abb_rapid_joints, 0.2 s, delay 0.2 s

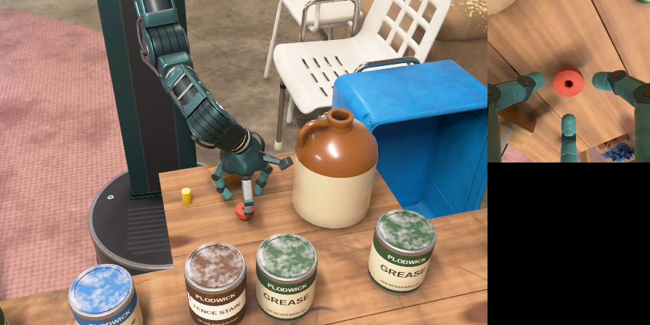R joints -15 33 60 41 -101 80, 508 203 738, 1 1 -100, 50 -87 0, 60, tips 0 -38 153, 33 19 153, -33 19 153. Torso joints 624. Camera 1323 89 1521, -76 11 -64, 16 99 -2
MoveAbsJ [-14.5,32.6,60.4,40.6,-101.3,79.7], vmax, fine, tool0;
g_MoveTo 59.7;
Set_thumb [0.0,-38.3,152.5];
Set_index [33.0,19.0,152.6];
Set_middle [-33.0,19.0,152.6];
Set_torso [624.5];

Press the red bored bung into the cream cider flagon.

MoveAbsJ [-14.7,34.1,51.3,39.7,-95.6,75.1], vmax, fine, tool0;
g_MoveTo 60.2;
Set_thumb [0.0,-39.0,152.6];
Set_index [33.6,18.8,152.7];
Set_middle [-33.6,18.8,152.7];
